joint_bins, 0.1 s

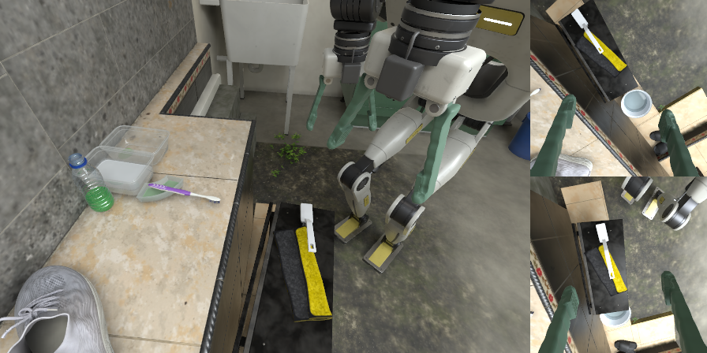R joints 150 16 -98 121 -72 19 154, 450 -59 859, -6 9 -99, -68 73 11, 124. L joints 163 11 -113 85 -78 35 161, 626 116 955, 0 0 -100, 0 100 0, 124. Torso joints 249. Camera 933 228 1200, -48 -53 -70, -77 64 3

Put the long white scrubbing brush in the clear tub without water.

131 125 125 128 128 128 128 255 128 128 128 128 128 128 128 255 128
